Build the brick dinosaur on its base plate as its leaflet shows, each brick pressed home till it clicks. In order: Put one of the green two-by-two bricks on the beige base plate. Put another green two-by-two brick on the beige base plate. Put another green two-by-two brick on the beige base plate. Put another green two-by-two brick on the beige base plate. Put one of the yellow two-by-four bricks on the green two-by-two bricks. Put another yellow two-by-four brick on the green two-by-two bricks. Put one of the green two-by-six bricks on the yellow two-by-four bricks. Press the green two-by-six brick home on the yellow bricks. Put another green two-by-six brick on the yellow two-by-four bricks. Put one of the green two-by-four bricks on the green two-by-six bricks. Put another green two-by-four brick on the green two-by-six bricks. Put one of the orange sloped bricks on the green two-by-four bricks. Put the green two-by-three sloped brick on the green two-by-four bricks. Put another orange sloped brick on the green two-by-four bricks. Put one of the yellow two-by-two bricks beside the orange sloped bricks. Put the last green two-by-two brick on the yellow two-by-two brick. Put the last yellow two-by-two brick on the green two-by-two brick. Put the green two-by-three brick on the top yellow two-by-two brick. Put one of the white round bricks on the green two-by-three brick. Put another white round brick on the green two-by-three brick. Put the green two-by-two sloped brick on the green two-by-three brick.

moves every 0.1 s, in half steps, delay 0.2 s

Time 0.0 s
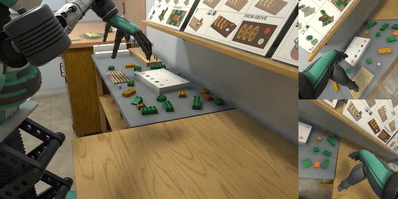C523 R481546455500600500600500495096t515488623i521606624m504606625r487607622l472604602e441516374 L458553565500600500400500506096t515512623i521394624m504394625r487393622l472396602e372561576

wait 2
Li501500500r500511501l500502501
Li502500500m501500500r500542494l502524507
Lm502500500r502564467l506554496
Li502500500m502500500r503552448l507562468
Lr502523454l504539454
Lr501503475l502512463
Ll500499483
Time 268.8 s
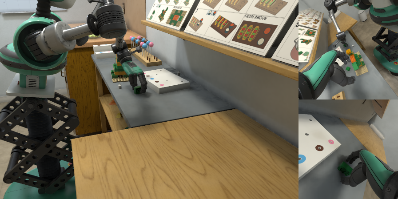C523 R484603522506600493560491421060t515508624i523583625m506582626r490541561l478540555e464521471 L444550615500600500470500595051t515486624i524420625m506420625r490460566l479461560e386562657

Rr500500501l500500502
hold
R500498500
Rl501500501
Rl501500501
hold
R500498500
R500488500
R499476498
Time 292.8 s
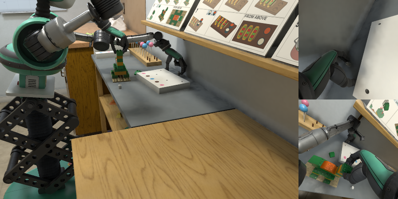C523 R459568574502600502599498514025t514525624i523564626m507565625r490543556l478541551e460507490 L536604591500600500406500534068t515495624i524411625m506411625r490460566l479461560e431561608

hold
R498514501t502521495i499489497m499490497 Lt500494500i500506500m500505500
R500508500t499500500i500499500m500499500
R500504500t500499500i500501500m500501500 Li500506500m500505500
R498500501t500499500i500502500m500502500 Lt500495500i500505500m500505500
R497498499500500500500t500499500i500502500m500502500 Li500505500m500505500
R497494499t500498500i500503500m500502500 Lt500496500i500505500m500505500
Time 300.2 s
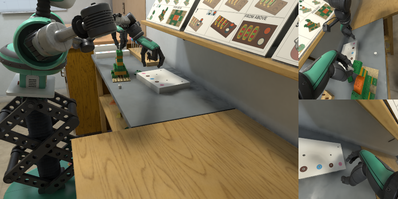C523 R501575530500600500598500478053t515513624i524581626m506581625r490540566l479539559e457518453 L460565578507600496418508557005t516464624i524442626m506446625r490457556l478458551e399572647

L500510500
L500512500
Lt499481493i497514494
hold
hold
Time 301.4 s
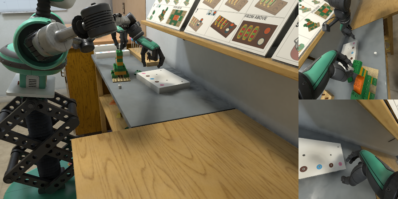C523 R501575530500600500598500478053t515513624i524581626m506581625r490540566l479539559e457518453 L460565578507600496418508557009t516467624i525440626m506444625r490457556l478458551e398572647

L499446491500502500500t499512500i500488499m500482500r500501503l500501503
L500446452502510503500t499509500i500490500m500487500r500502507l501502506
L500470412503516505500t500505500m500494500r500501504
L501512390504520507500l500500503
L501550395503518505500r500500502l500500502
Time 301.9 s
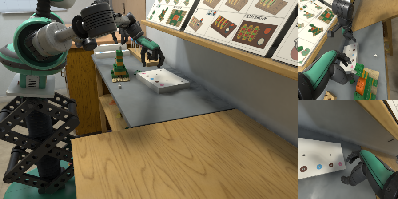C523 R501575530500600500598500478053t515513624i524581626m506581625r490540566l479539559e457518453 L460557575506600496419507559034t515477624i524429625m506428625r490459560l478460554e405567644

L501590416502514503500
L502618437501512502500r500500502
L500632448501510502500r500500502l500500501
L500628452501508502500
L500604460500506500500
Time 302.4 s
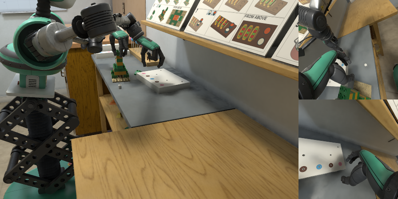C523 R501575530500600500598500478053t515513624i524581626m506581625r490540566l479539559e457518453 L460572552501600500428501570036t515478624i524427626m506427625r490459564l479460558e414572632

L501578468500506500500l500501501
L500552481
L500534488
L500516496
hold
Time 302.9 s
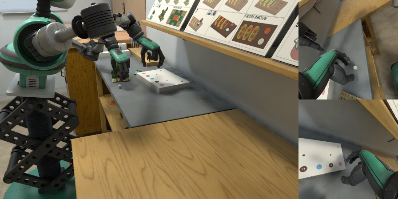C523 R501575530500600500598500478053t515513624i524581626m506581625r490540566l479539559e457518453 L460595543500600501433499574036t515478624i524427626m506427625r490459565l478461559e410582629

hold
hold
hold
L495500492
L492500484500502500500
L493500485
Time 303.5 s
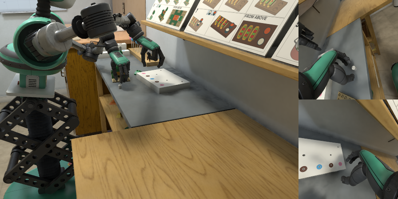C523 R501575530500600500598500478053t515513624i524581626m506581625r490540566l479539559e457518453 L460598542500600500433500574036t515478624i524427626m506427625r490459565l478461560e409583629

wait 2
L500498500
L500500500t500497500i500505499m500502500
L500512500t500495500i500507499m500505500
L500524500i500506500
L500526500t500496500i500504500m500505500
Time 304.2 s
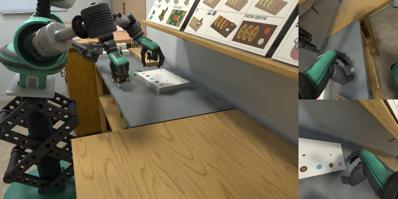C523 R501575530500600500598500478053t515513624i524581626m506581625r490540566l479539559e457518453 L459598540500600500433500575035t515478624i524428626m506428625r490459565l478461560e410584627

L500522500t500496500i500504500m500505500
L500514500t500496500i500505500m500505500
Lt500496500i500505500m500505500
Lt500496500i500505500m500505500
Lt500496500i500505500m500505500
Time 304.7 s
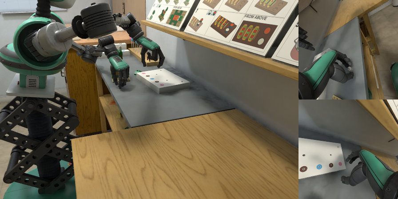C523 R501575530500600500598500478053t515513624i524581626m506581625r490540566l479539559e457518453 L459604540500600500433500575020t515471624i524437625m506436625r490459565l478461560e408586628

Lt500496500i500505500m500505500
Lt500495500i500505500m500505500
Lt499500500i500505500m500500499
Li499505500
Lt500490497i499503499m500505498l501500499
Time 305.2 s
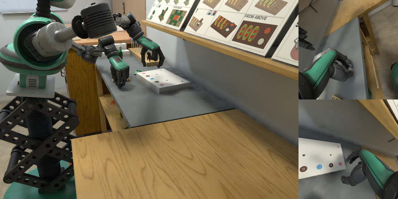C523 R501575530500600500598500478053t515513624i524581626m506581625r490540566l479539559e457518453 L459604540500600500433500575009t516467625i524444626m506441626r490459565l478461560e408586628

L498496501t502482494i498505497m500509497r500500497l501500497
L498474504498502501500t502482494
L498446511500506500500t502484495m499510496
L496414527500518500500i499506498r500500497l501499497
L493392545500528500500
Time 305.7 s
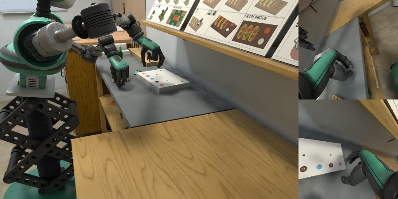C523 R501575530500600500598500478053t515513624i524581626m506581625r490540566l479539559e457518453 L459602540500600500434500575006t515465624i524447625m507441626r490459563l479461557e408585628

L492378558500536500500t501485495m500511495r500500497
L491374560500538500500t501483494i498506497m500512494r499500497l500500498
L491376563501542502500t501481493i498507497m499513494l500500498
L489386569501546502500t501480492m499514493r500499497l500500498
L488412581501552502500r500499498l500499498
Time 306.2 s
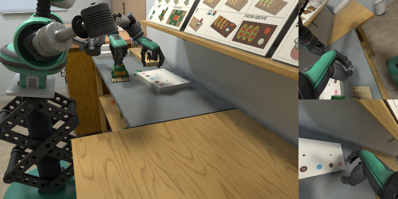C523 R501575530500600500598500478053t515513624i524581626m506581625r490540566l479539559e457518453 L458575551500600500453500588005t516464624i524448625m507441626r490459560l479460554e413573633

L486444590501558502500e493464526
L488476584501556502500e480464539
L492498572500546500500r500499499l500499499e474466541
L495516548501532502500e475484531
L497526528501520502500t500483494i498505498m498513494r500499499e478494521
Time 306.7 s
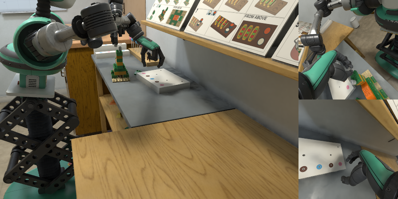C523 R501575530500600500598500478053t515513624i524581626m506581625r490540566l479539559e457518453 L455556570500600500495500600004t516464624i524448625m507441626r490459557l479459551e413562639

L499526513t500487496i498503499m498512495r499499499e482496516
L499520506e485496514
L498510501m500511495e494496509
Lt500486495
hold
